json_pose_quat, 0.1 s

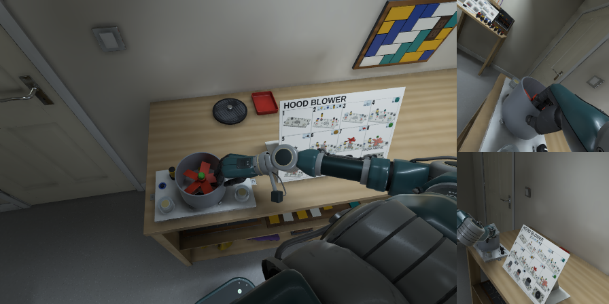R 392 -180 986, 22 30 -93, 53 76 37, 0, tips 15 38 124, 21 54 125, 5 51 124, -13 51 122, -27 62 109. Base. Head -30 55. Camera 114 -41 1612, 49 -28 -83, -49 -87 0
{"arm": {"position": [0.392, -0.180, 0.986], "rotation": [0.059, 0.293, 0.937, 0.180], "gripper": 0.000, "thumb": [0.015, 0.038, 0.124], "index": [0.021, 0.054, 0.125], "middle": [0.005, 0.051, 0.124], "ring": [-0.013, 0.051, 0.122], "little": [-0.027, 0.062, 0.109]}, "base": [0.000, 0.000, 0.000], "head": [-0.517, 0.968]}

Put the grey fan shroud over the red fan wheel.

{"arm": {"position": [0.392, -0.180, 0.981], "rotation": [0.061, 0.293, 0.937, 0.181], "thumb": [0.014, 0.055, 0.117], "index": [0.020, 0.043, 0.121], "middle": [0.005, 0.049, 0.123], "ring": [-0.011, 0.046, 0.120]}}
